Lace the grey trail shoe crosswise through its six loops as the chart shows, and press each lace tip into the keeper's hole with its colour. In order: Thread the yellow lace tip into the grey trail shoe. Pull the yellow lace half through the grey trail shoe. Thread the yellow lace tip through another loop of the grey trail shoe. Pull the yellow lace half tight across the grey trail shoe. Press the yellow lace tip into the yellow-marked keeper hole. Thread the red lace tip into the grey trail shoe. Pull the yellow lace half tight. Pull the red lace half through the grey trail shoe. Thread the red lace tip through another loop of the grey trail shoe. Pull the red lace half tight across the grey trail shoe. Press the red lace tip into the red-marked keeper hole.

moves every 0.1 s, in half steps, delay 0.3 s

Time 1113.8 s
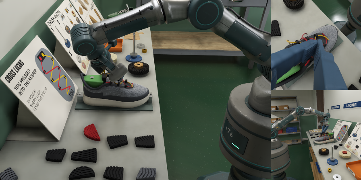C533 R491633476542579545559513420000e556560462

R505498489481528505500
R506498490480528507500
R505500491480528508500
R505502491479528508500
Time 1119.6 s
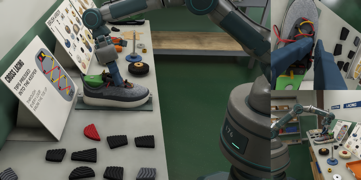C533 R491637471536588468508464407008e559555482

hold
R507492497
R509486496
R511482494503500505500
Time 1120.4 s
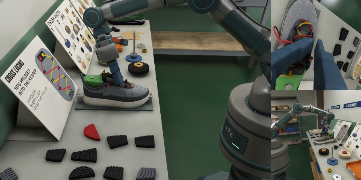C533 R492636470535588469508464407008e560553482

R507484495525508534500
R504488496518506522500
hold
hold
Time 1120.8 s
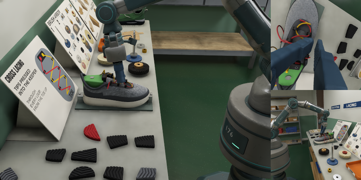C533 R493634469515597482509480402008e573539477

hold
R497496494501472508504
R491494485505442516500
R489492480507430519500
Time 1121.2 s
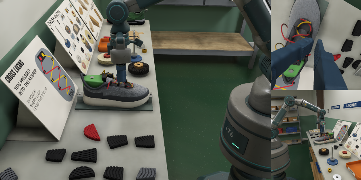C533 R493633469505599489508489401008e579534475

R487492480507430519500
R486492483505432518500
R485494483506432518500
R485500487505432519500
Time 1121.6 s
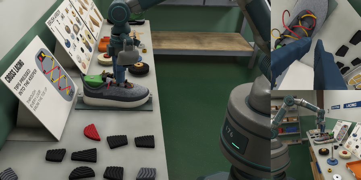C533 R491632466499600492542493409012e580533473

R485508492505432520500
R486516500506432518500
R484518504506430520500
R482522504505430519500
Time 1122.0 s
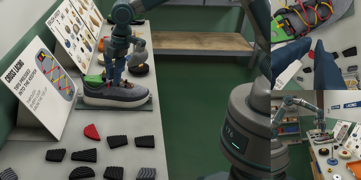C533 R487632463489599493581505442012e582532472

R482518504506436517500
R490512503505462512500
R500502500502486506500
R504496498
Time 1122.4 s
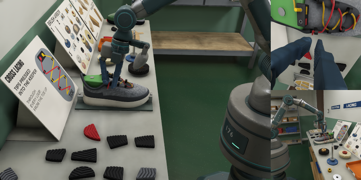C533 R483636464480597488598519490012e582532473

hold
hold
R500506498
R498512498
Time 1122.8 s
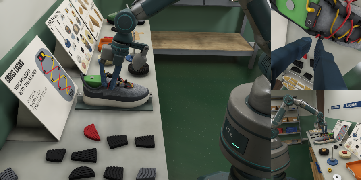C533 R482638464477596486597524508012e581532474

R498514496
R498510496
R500510498
R500508500
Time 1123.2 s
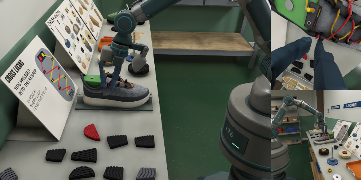C533 R481640464477596486597524508012e580533474

R500508500
R500506500
hold
hold
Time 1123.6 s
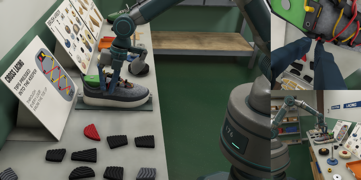C533 R480643464477596486597524508012e579534474

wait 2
R500498498
hold
R500496498
hold
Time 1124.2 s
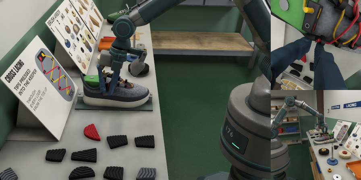C533 R480644464477596486597524508012e578535474

hold
hold
R502498500500500500488
hold
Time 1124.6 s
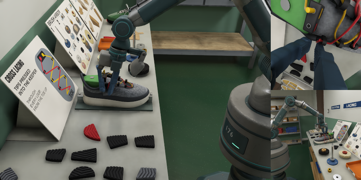C533 R480644464477596486597524508012e578535474

hold
hold
hold
hold
R504498500500500500510
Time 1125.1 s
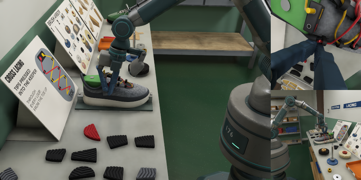C533 R480644464477596486597524508000e578535474

hold
hold
R502496498
hold
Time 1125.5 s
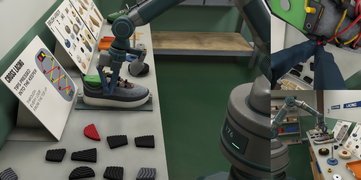C533 R480644464477596486597524508000e578535474

hold
hold
R502498500498510496500
R502500502499518492500
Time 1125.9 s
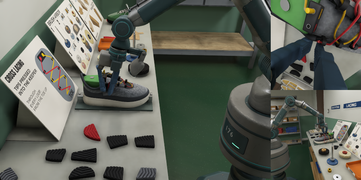C533 R480644464477596486597524508010e578535474

R502500502499522492500
R502500502498520492500
R502500502500514494500
hold
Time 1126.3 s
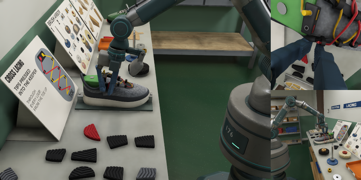C533 R480644464480597487598520499010e577536474

R504500504
hold
R504500504500498502503
R504500502503490508500
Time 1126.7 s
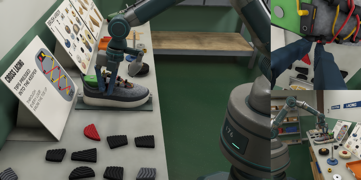C533 R479644464482598489598517491010e576537473

R504500502505484512500
R500500500505480516495
R500500500504480516500
R502498500504488510500
R504496500
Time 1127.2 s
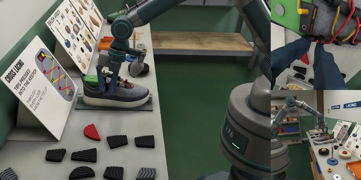C533 R480644464478597489598522498013e577535473

hold
hold
R502496502
hold
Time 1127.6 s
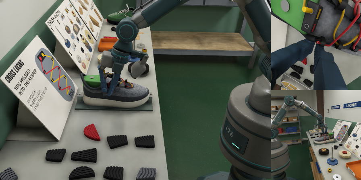C533 R480645464472595489595529508005e580534473

hold
R502496502500500500495
hold
hold
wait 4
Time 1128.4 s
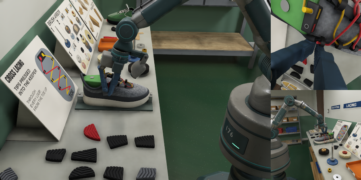C533 R480645464472595488595529508003e579534473

hold
R500498498
R501498494
R499500488498500498500
R499500486496504496500
R498498482493506491500
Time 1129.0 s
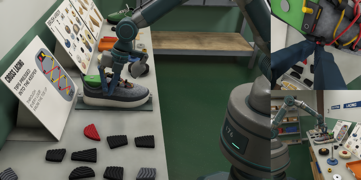C533 R479645464472595488595529508002e579534473

R498496480491508487500
R498498478489510487500
R497498476489508487500
R499498476492504492500
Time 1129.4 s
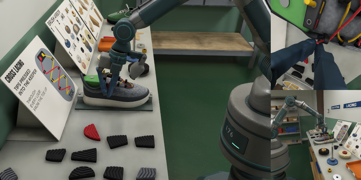C533 R479645461475596486597526504002e578535473

R498496476498502498500
R498496474
R498494474
R500498484
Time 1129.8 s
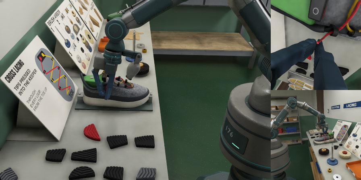C533 R478645457483597481599517498002e574538472

hold
hold
R502496500
hold
